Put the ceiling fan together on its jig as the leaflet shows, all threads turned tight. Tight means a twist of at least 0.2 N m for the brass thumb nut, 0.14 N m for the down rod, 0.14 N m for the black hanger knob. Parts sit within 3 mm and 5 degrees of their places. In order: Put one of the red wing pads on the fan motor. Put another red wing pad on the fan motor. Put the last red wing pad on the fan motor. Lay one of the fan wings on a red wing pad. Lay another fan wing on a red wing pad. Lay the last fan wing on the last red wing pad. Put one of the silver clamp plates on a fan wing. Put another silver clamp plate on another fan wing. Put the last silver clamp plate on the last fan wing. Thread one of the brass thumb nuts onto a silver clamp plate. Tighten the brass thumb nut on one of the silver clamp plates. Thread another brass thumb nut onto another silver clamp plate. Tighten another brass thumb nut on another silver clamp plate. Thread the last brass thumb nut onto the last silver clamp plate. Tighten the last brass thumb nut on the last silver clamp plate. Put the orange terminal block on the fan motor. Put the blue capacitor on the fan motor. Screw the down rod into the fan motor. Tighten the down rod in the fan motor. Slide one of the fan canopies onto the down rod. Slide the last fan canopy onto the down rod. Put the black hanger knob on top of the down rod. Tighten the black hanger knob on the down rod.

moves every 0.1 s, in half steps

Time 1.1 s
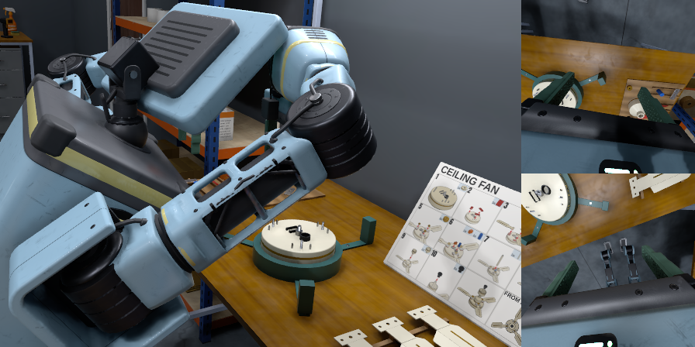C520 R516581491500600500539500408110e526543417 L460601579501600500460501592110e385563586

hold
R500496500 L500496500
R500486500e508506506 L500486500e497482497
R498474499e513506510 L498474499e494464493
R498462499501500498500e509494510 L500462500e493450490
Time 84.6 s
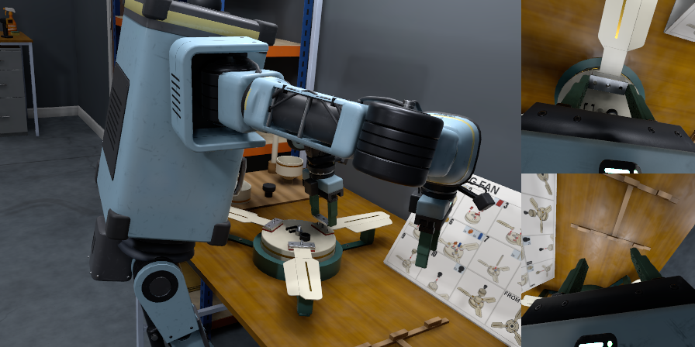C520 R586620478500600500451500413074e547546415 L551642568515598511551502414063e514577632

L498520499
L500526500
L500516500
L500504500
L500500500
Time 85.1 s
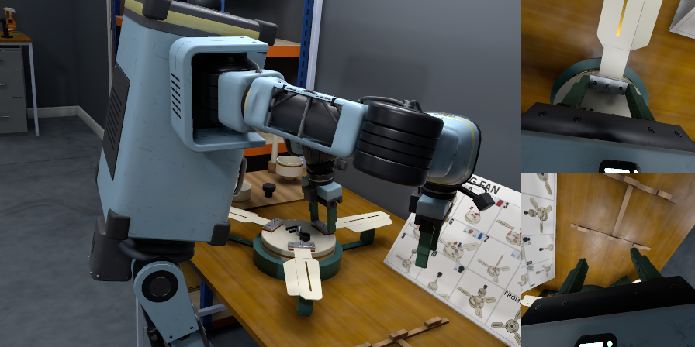C520 R586620478500600500451500413074e547546415 L551647568515598511551502414063e513579632

hold
L500500500500500500510
hold
hold
hold
L500496500500498500500
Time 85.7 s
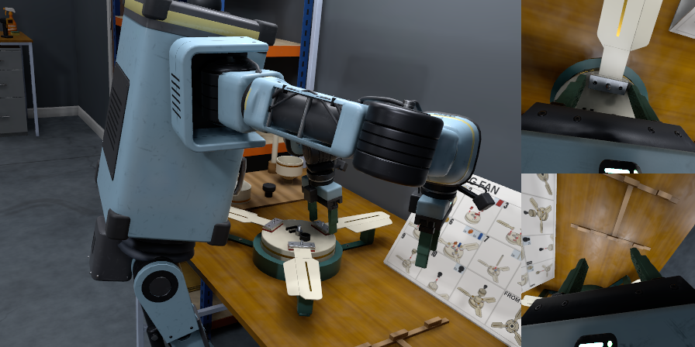C520 R586620478500600500451500413074e547546415 L551647568515598511551502414073e513579632

L495474502500494500500
L488454508499486502494
L468458532498462504500
L444478556496442505495
L431496570496434505500
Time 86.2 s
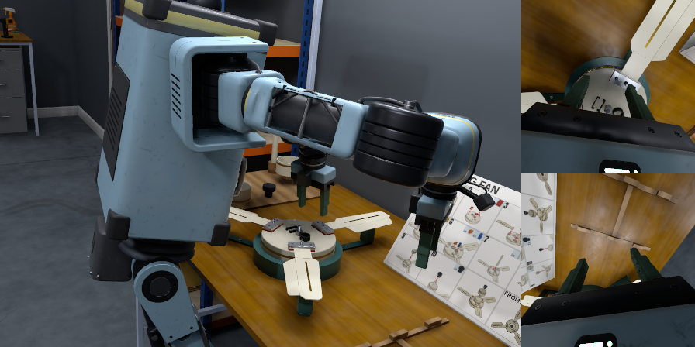C520 R586620477500600500451500413074e547546415 L542639576509599513576501435063e509578639

L431506572496434505497
L436514565496442505500
L443516558495450502500e439508554
L451514550496456500500
L455514546497460501494
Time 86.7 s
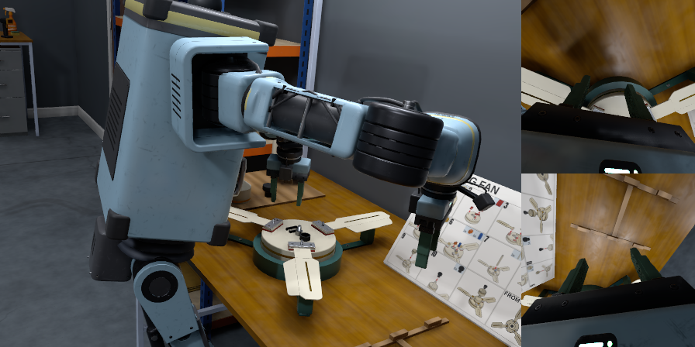C520 R586620478500600500451500413074e547546415 L526642593502599511598500479054e492581654

L449516551497454503500
L436520559495448502496
L428520564494444499500
L426520563494444499496
L424520558496446500500
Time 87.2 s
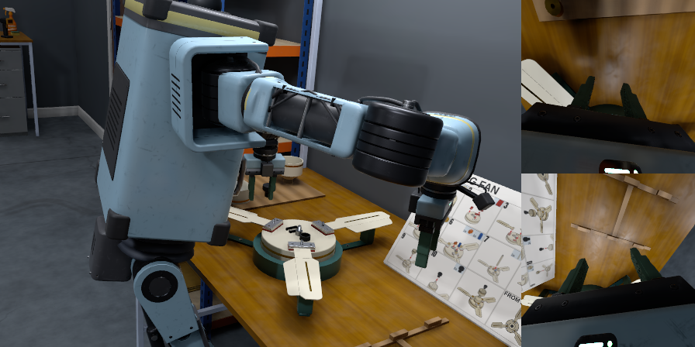C520 R586620478500600500451500413074e547546415 L507647609498600505596501529046e468580667

L424518553496448498500
L429516545496454498500
L435514537496462498497
L446510524498472499500
L452508518498478499500
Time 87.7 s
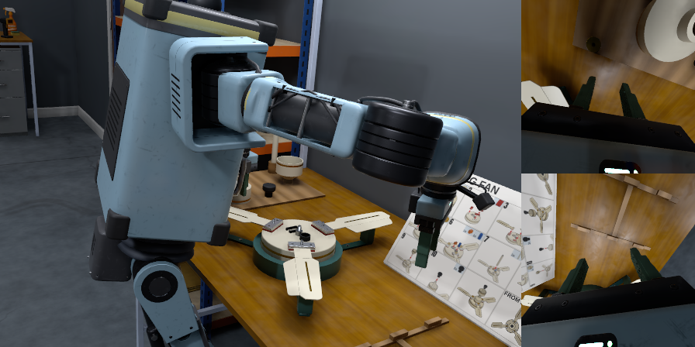C520 R586620478500600500451500413074e547546415 L490651619498600502579500562043e444572673

L444512519498474499500
L432518520498470499496
L440524512499472497500
R500500500 L455526504499478497500
L476516500498488499500
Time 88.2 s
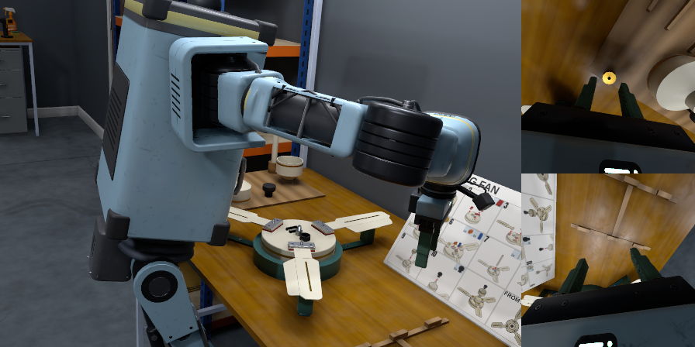C520 R586620478500600500451500413074e547546415 L475657622500600500562500578039e431565674

hold
L500500500
hold
L500504500
L503518503500504500500
L505532504500508500500
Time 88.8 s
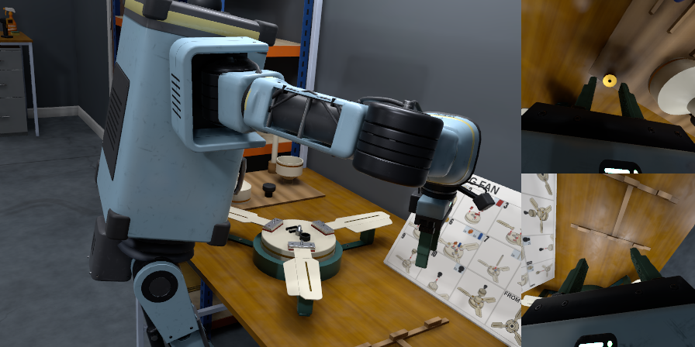C520 R586620477500600500451500413074e547546415 L475659623500600500563500578039e431566674

L503534503500508500500
L500528500
L500516500
hold
hold
L500498500500500500472
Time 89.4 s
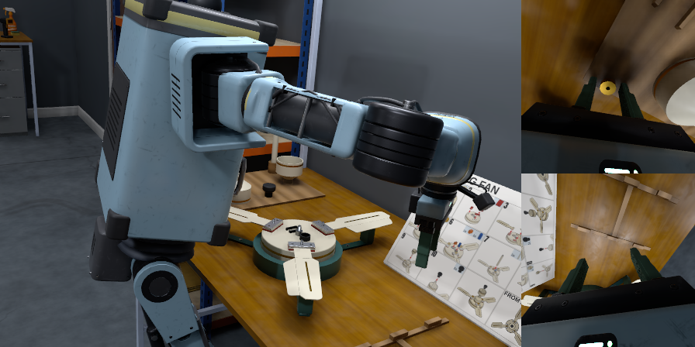C520 R586620478500600500451500413074e547546415 L475664623500600500565500576039e432569673

hold
L500500500
hold
hold
hold
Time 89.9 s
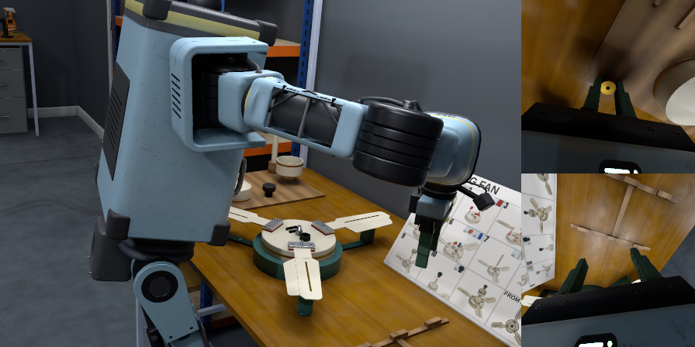C520 R586620478500600500451500413074e547546415 L475664623500600500565500576023e432569673

hold
hold
L506476505500494500500
L517452510500488500500
L542444510500476500500
L566448505500464500500e533498504
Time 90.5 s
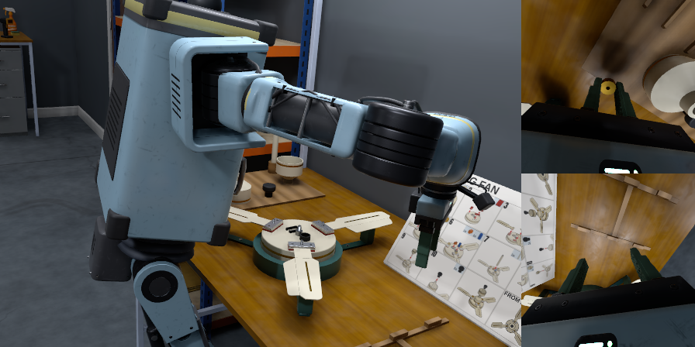C520 R586620478500600500451500413074e547546415 L480656625500600500557500582023e432566674

L573462498499464502500
L567478493499468502500
L556490488500474500500
L549492483501474498500
L556488468500462500500
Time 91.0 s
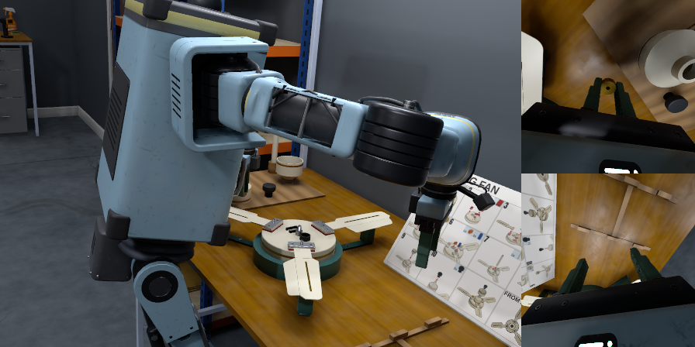C520 R586620478500600500451500413074e547546415 L497650622500600500531500595023e444572674

L561484446500448500500
L558480429500438500500
L547478418500432500500
L536480415500434500500
L526482417500438500500e568550451
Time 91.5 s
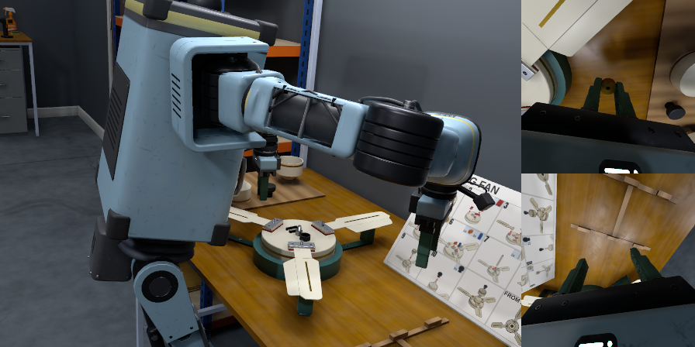C520 R586620478500600500451500413074e547546415 L511645603500600500475500597023e464587664

L518484431500448500500e555538456
L513486442498456499500e543534458
L511488435497452501500
L515484423499444502500e558538438
L517484413499436502500e576518438
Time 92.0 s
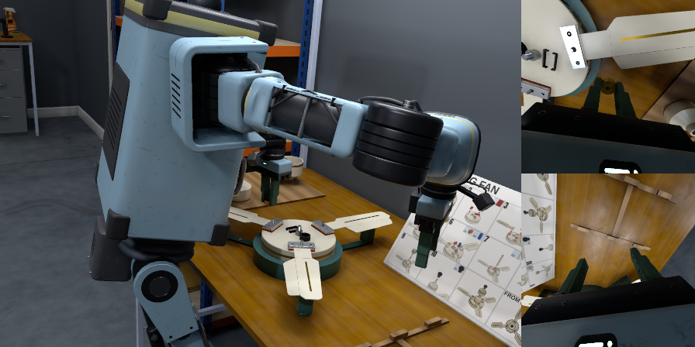C520 R586620478500600500451500413074e547546415 L515640584500600500432500574023e479598650

L518488411500434500500e582502440
L513500431500446500500e561498451
L510508454498460499500e529506465
L503508477497478501500e508510482
hold
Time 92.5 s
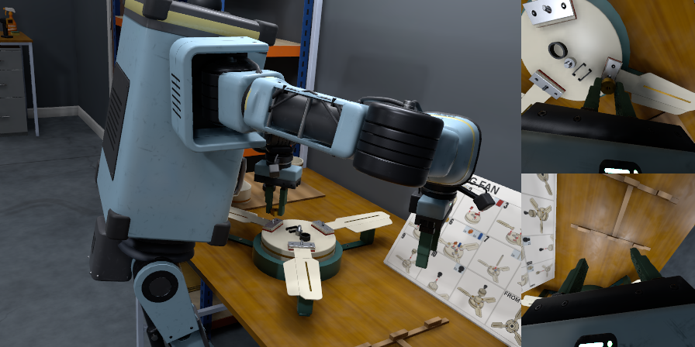C520 R586620478500600500451500413074e547546415 L519640568500600500408500538023e492599639

L500500500500498500500
hold
hold
L496504498
L495508496503500499500
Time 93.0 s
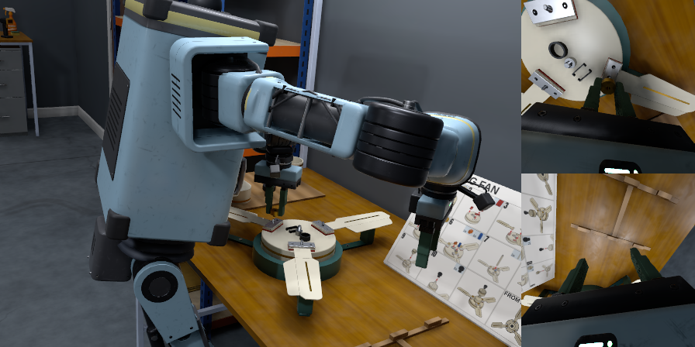C520 R586620478500600500451500413074e547546415 L518641568500600500407500537023e492600638

L495510496
L498510499
L500514500
L500516500
L500510500
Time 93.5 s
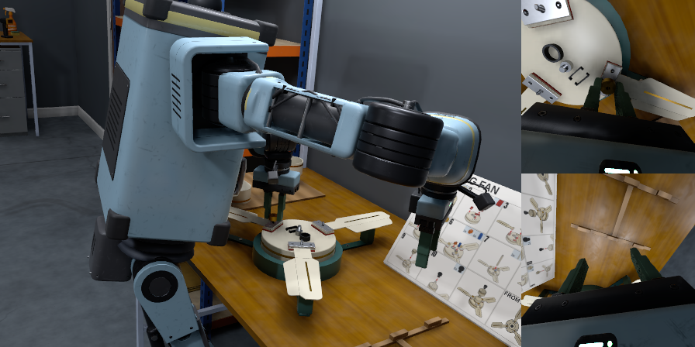C520 R586620478500600500451500413074e547546415 L518644567501600501407500537023e491601638

hold
hold
L498502499500548500500
L498502499500596500500
L498504499500614500500e534454517
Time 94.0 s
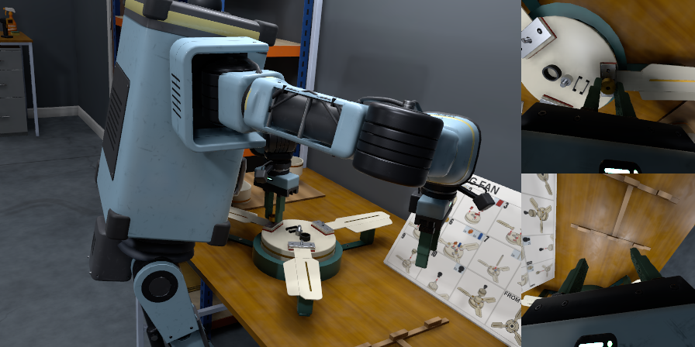C520 R586620478500600500451500413074e547546415 L518644567501600501433500574023e493598639

L498504499500614500500
L498504499500616500500
L496504498500616500500
L497504497500616500500e531456503
L497504497502616501500
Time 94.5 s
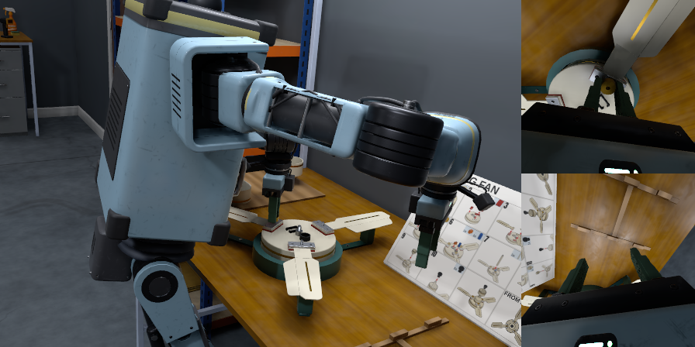C520 R586620478500600500451500413074e547546415 L518644567501600501534499594023e502586642

L497504497500616500500
L497504497500614500500
L495504496500614500500
L495504496500616500500e527456493
L495504496500616500500
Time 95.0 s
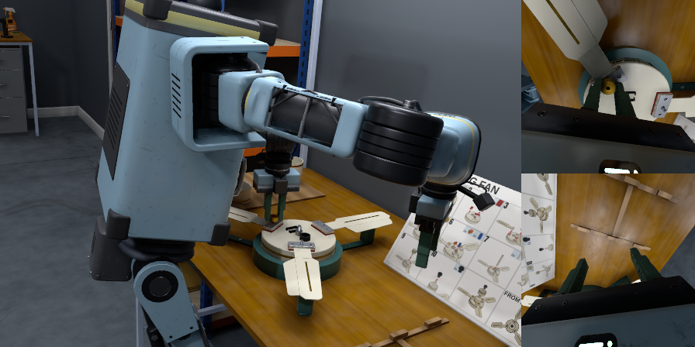C520 R586620478500600500451500413074e547546415 L519644568501600501599499515023e509574642

L494504495500616500500
L494506495500616500500
L494506495500616500500
L493506497500616500500
L491506496499616502500e524458480
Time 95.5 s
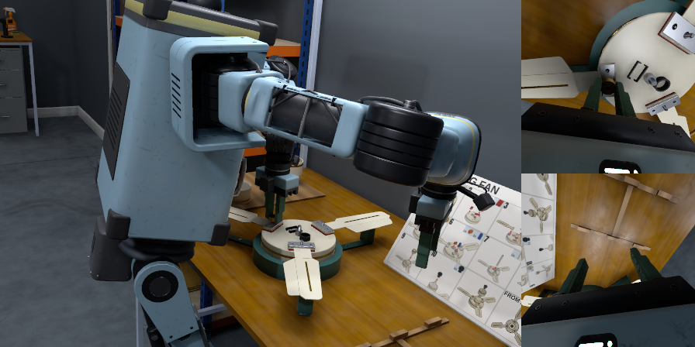C520 R586620478500600500451500413074e547546415 L519644568501600501560500420023e515563639

L491506496499616502500
L491506496499616502500
L491506496499616502500
L488506497499616502500
L488506497499614502500
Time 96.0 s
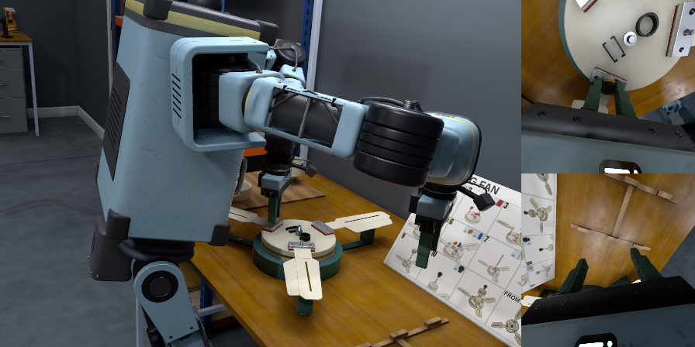C520 R586620478500600500451500413074e547546415 L519644567501600501459502409023e520551633

L488508497499608502500
L488506497499568502500
L488506497499524502500
hold
hold
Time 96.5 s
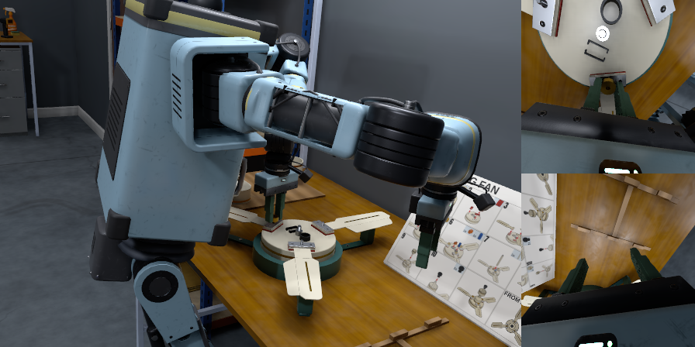C520 R587620478500600500451500413074e547546415 L519644567502600501426502433023e522546630

L490506498501450503510
L490506498501400503500
L496504498500382500500e485542524
L500500500500382500500
L501500498500382500500
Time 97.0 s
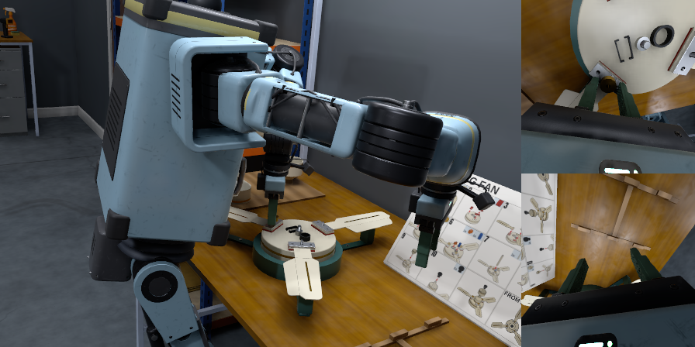C520 R586619478500600500451500413074e547546415 L518645567500600501508501400033e519555635

L501500498500380500500
L502500501500382500500
L502500501500382500500
L500500500500380500500e480538511
L500500500500380500500
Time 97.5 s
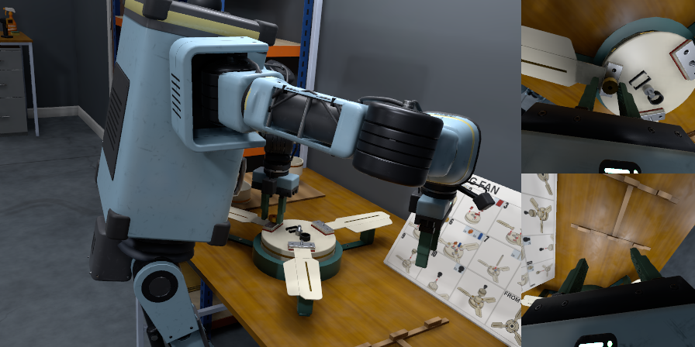C520 R586619478500600500451500413074e547546415 L518645567500600501593500464033e513567640

L501500498500382500500
L502502501500382500500
L502500501502382501500
L500500500500382500500e478540501
L500500500500380500500
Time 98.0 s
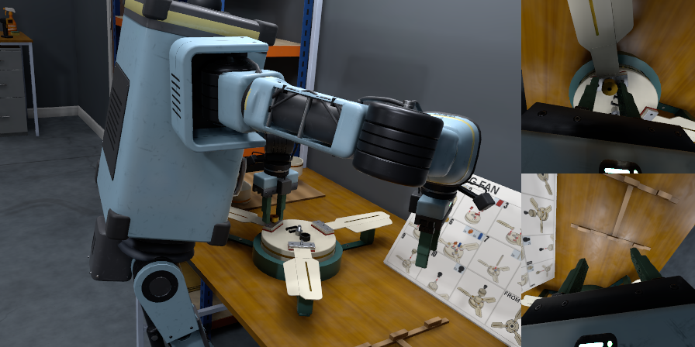C520 R586620478500600500451500413074e547546415 L518645567500600501573499568033e507579642

L500500500500382500500
L500502500500382500500e472542499
L502502501500380500500
L502500501500380500500
L500500500500380500500e470544493
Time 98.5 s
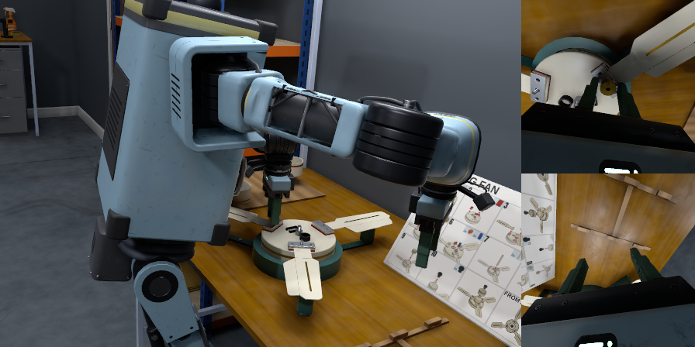C520 R586620478500600500451500413074e547546415 L518645567500600501470499595033e498591641

L500500500498382499500
L501500498498398499478
L501500498500480500500
L501500498500570500500e525468509
L500502500500612500500
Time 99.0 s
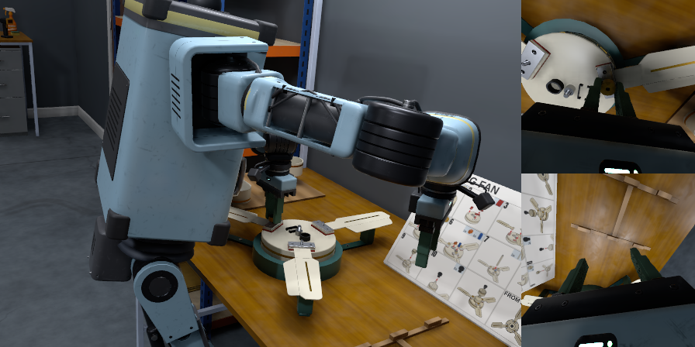C520 R586619478500600500451500413074e547546415 L518645567500600501454499589023e496595640

L500502500501620498500
L499502497501620498500
L499502497500620500500e535452505
L499502497500622500500
L497502497500620500500
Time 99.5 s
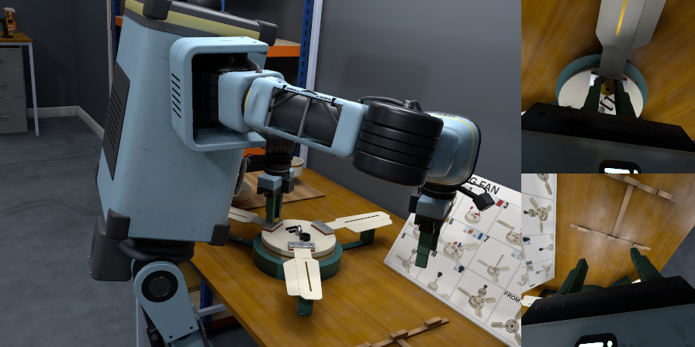C520 R586620478500600500451500413074e547546415 L518645568500600501561499580023e504582642

L497502497500620500500
L497502497500620500500e529454493
L496502494500622500500
L496502494500622500500
L494502495500620500500
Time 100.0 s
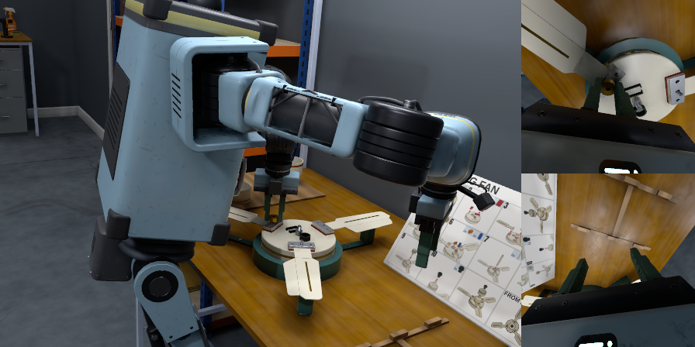C520 R586620478500600500451500413074e547546415 L519645568500600502598500480023e511570641

L494504495500620500500
L492504494499620502500e525456483
L492504494499620502500e524454480
L489504495499620502500e522456479
L489504495499620502500
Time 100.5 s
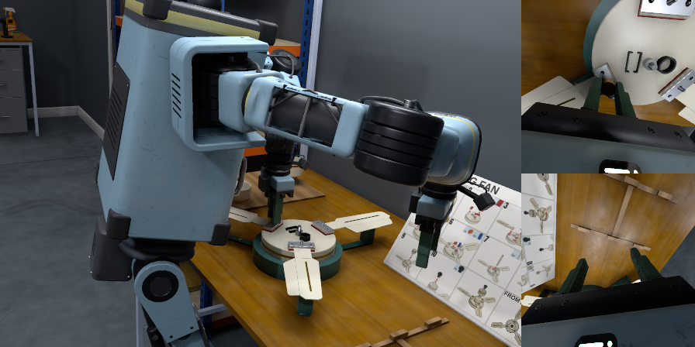C520 R587620478500600500451500413074e547546415 L519645568501600501525501403023e517558637

L489504495499622502500
L488504497499620502500
L488504497499620502500
L487506499500620504500
L487506499501620503500
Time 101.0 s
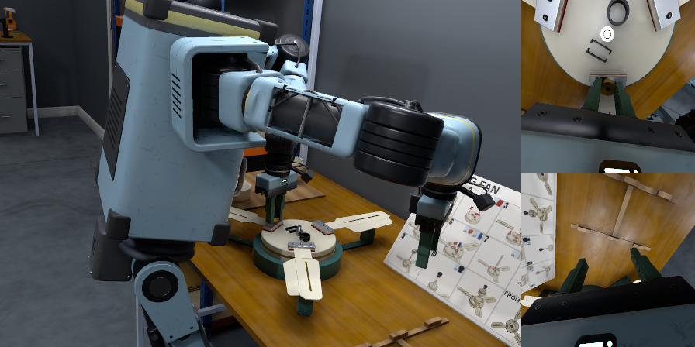C520 R586620478500600500451500413074e547546415 L519645567501600501424502435023e522547630

L487506499499614502500
L487506499500570504500
L487506499501524503500
hold
hold
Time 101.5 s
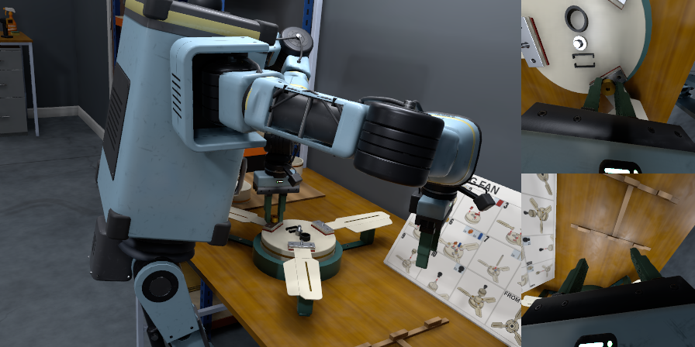C520 R587620478500600500451500413074e547546415 L519645567502600501404502473023e524541626

L489506500501452503510
L489504500499402502500
L491504500499382502500
L497500501499380502500
L500500500501380503500
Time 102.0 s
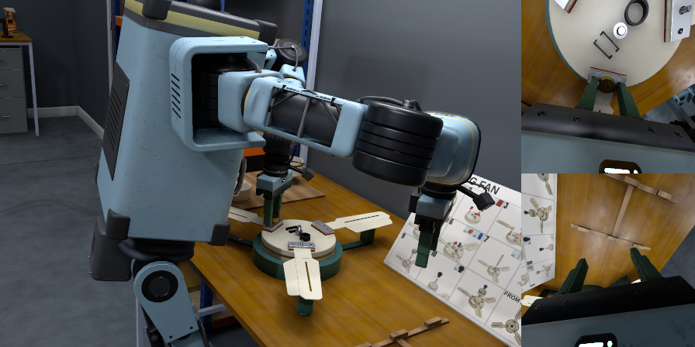C520 R586619478500600500451500413074e547546415 L518645567500600501462501407033e521550632

L501500498502380501500e485538519
L501500498502380501500
L501500498500382500500
L502502501500384500500
L502500501500382500500
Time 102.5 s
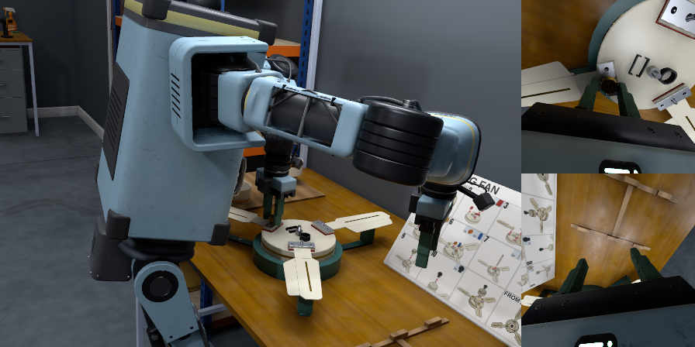C520 R586620478500600500451500413074e547546415 L518645567500600501567501426033e516562638

L502500501501382498500e481540513
L500500500502382501500
L500500500500382500500
L500500500500382500500
L500500500500380500500e478540505
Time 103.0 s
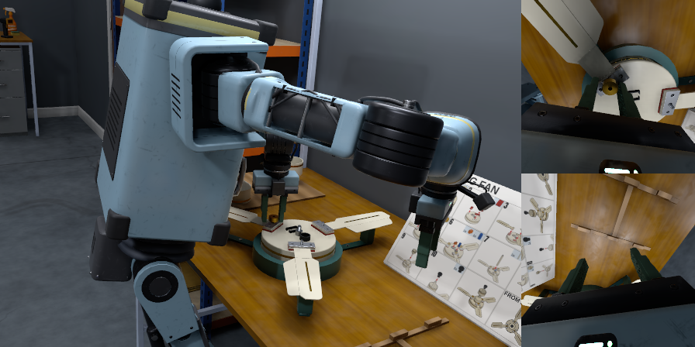C520 R586620478500600500451500413074e547546415 L518645567500600501596500527033e509574641

L503502499500380500500
L502500501500382500500
L500500500500384500500
L500500500500382500500e474540499
L500502500500382500500
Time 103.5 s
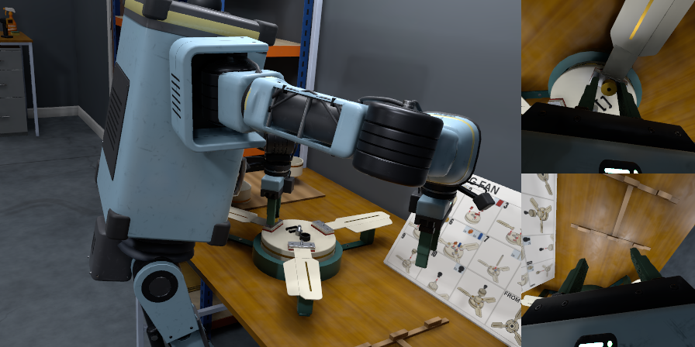C520 R586620478500600500451500413074e547546415 L518645567500600501518499598033e502585642

L502500501500382500500
L502500501500382500500e470542493
L500500500500382500500
L500500500500398500478
L500502500498480499500
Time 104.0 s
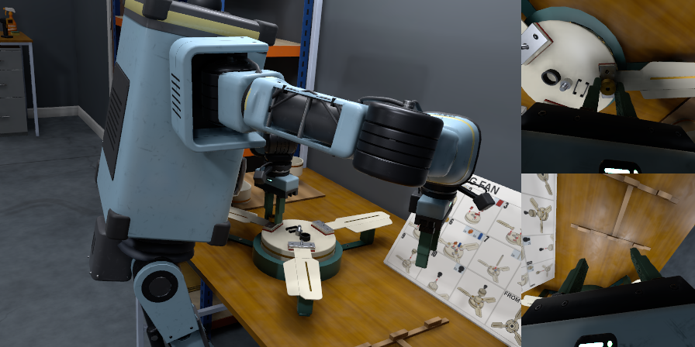C520 R586620478500600500451500413074e547546415 L518645567500600501429499571024e494597639

L500502500498570499500e522470510
L498502499500612500500
L498502499500620500500
L499502497501620498500e532454506
L499502497501620498500
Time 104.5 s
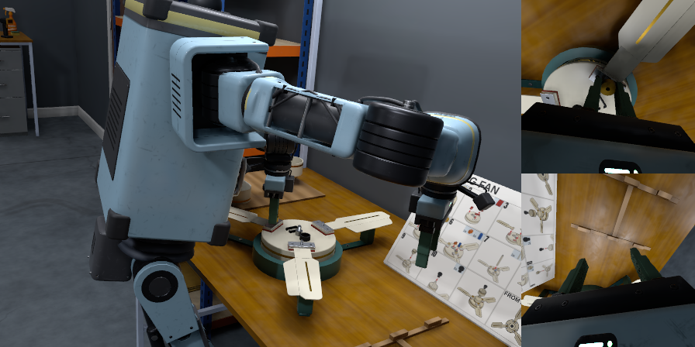C520 R586619478500600500451500413074e547546415 L518645567500600501524499597023e501587642

L497502497500620500500
L497502497500620500500
L497502497500620500500e531454494
L495502496500620500500
L495502496500620500500
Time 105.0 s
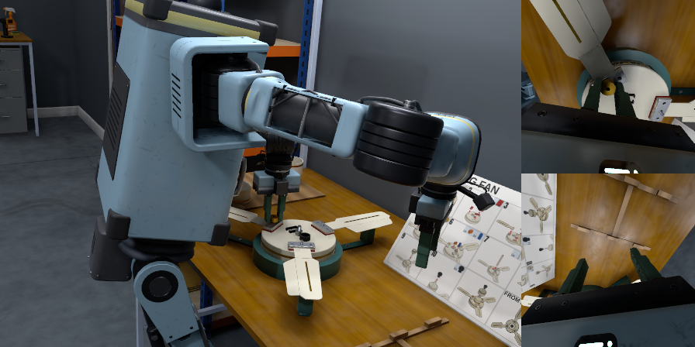C520 R586620478500600500451500413074e547546415 L518645568500600501598500520023e509575642

L494502495500620500500
L494504495500620500500
L494504495500620500500e527454484
L492504494500620500500
L491504496499620502500
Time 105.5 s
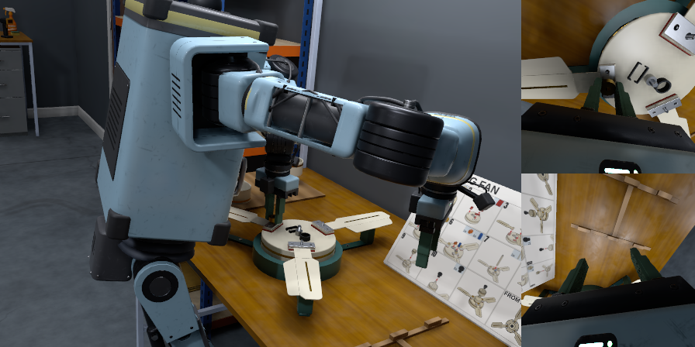C520 R586620478500600500451500413074e547546415 L519645568501600502561501420023e515562638

L491504496499618502500
L489504495499620502500
L489504495499620502500
L488504497499620502500
L488504497499618502500
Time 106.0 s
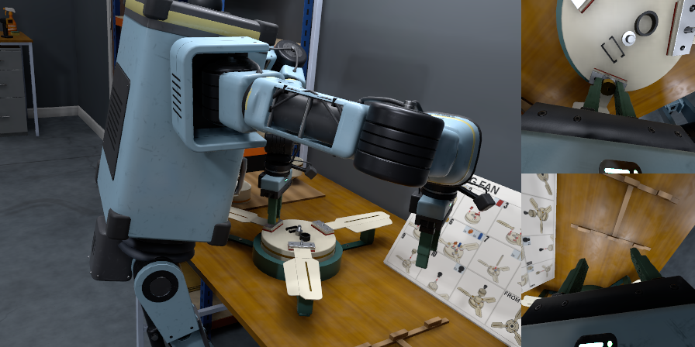C520 R587620478500600500451500413074e547546415 L519645567501600501455502411023e520551633

L487506499501620503500
L487506499501620503500
L487506499501612503500
L487506499501570503500
L487506499501526503500
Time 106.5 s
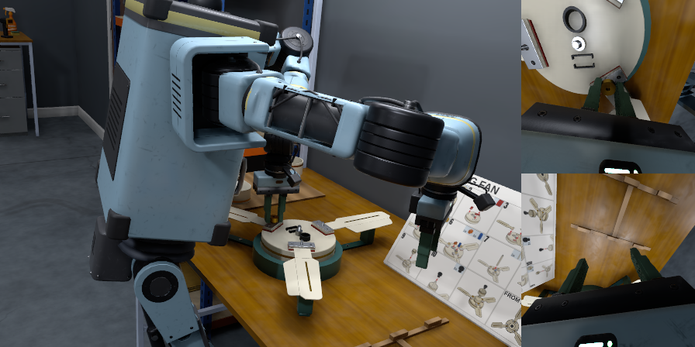C520 R587620477500600500451500413074e547546415 L519645567502600501403502477023e524541626

hold
hold
L489506500501450503510
L489506500501400503500e492536523
L489504500499382502500e488542527
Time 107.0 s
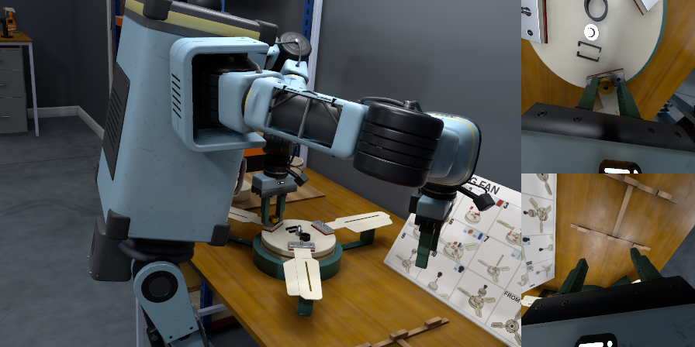C520 R586620478500600500451500413074e547546415 L518646567501600501423501436033e523545628

L499500497500380500500
L499500497499380502500
L500500500502380501500
L500500500502380501500
L502500501500380500500
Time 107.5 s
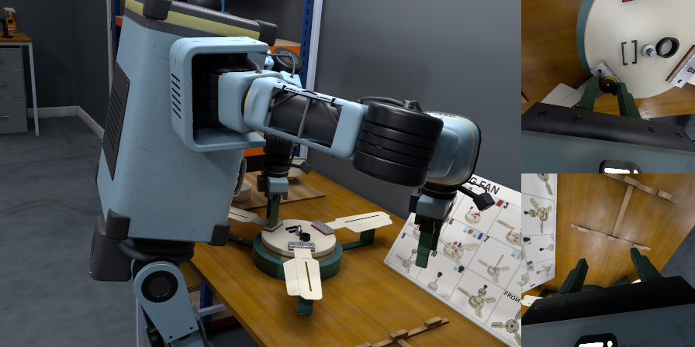C520 R586619478500600500451500413074e547546415 L518646567500600501525501403033e518557635

L502500501500382500500e481540518
L500500500500382500500
L501500498500380500500
L501500498500380500500
L500502500500382500500e479540508
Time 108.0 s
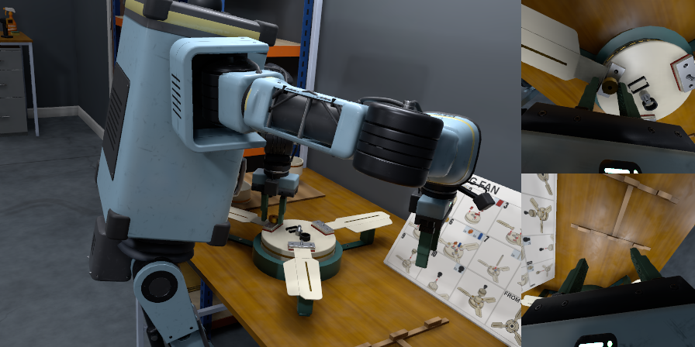C520 R586620478500600500451500413074e547546415 L518645567500600501598500481033e512569640

L502502501500382500500
L502500501500380500500
L500500500500380500500
L500500500500380500500e475540502
L500500500500380500500
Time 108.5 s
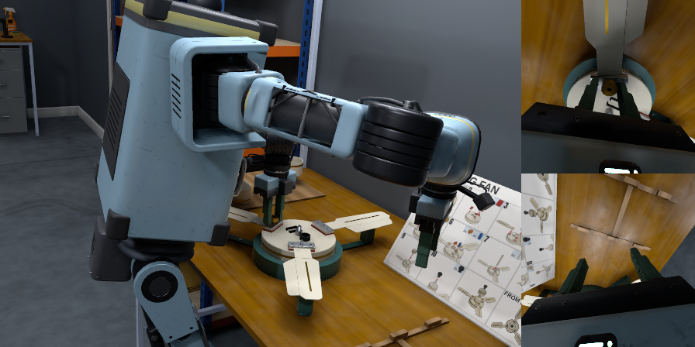C520 R586619478500600500451500413074e547546415 L518645567501600501560499580033e505581642

L500500500499382502500
L500502500499382502500
L502500501500382500500e472540494
L502500501500380500500
L502500501500380500500
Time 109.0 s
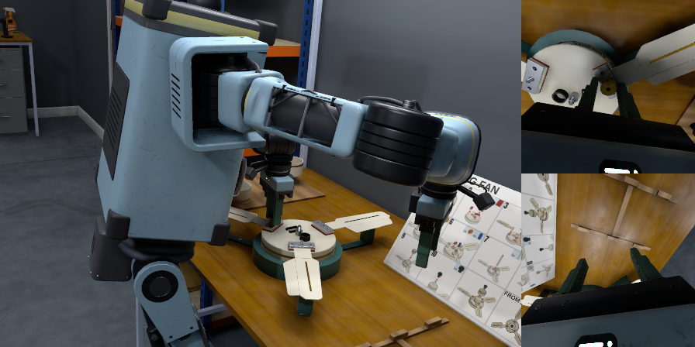C520 R586620478500600500451500413074e547546415 L518646567500600501454499589033e497592641

L500502500500398500478e472538490
L500500500500482500500
L498500499500570500500
L498500499501612498500e535456511
L498500499501618498500
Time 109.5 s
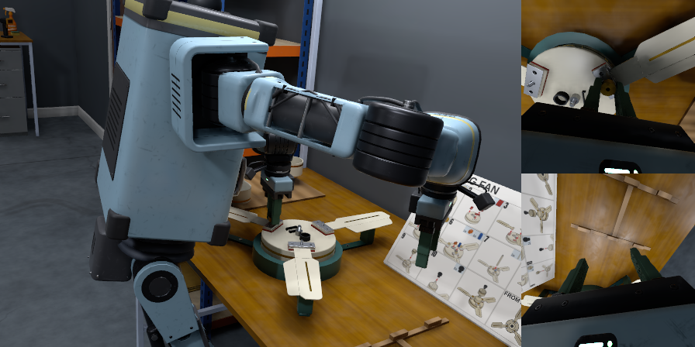C520 R586620478500600500451500413074e547546415 L518646567500600501480499598023e498592641

L499500497500620500500
L499500497500620500500
L499500497500620500500e533452499
L497500497500620500500
L497502497500620500500
